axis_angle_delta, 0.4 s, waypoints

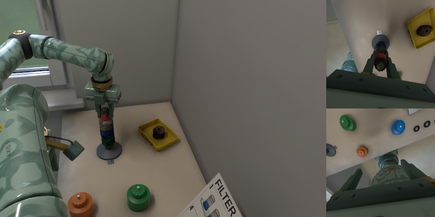R 281 47 301, 0 0 -100, 0 -100 0, 110. L 358 437 184, 0 -1 -100, 98 -19 0, 31. Base. Camera 478 -309 786, 9 79 -61, 100 -8 5

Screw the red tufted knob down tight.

right position: 0.1 0.0 0.0
left position: 0.1 0.0 -0.1; rotation: 0.00 -0.02 -1.00 47.4; gripper: 2.1
base: 0.0 0.0 0.0
